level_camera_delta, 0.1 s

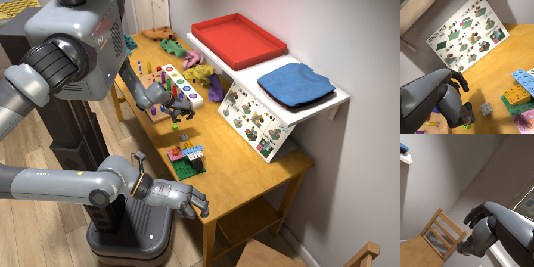R -15 667 367, 46 88 -10, 85 -47 -22, 44, tips 17 16 124, 26 77 125, 6 77 125, -13 40 67. L -75 913 959, -1 100 0, -85 -1 -53, 13, tips 17 -26 107, 26 -67 109, 6 -44 75, -13 -40 67. Base. Camera 1045, 0 72 69, 100 -1 0

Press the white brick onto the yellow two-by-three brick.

R500500499500500500501t500500500i500500500r500500499 L500500499500500500499t500500501i500500500m500500500r500500500 B500500500
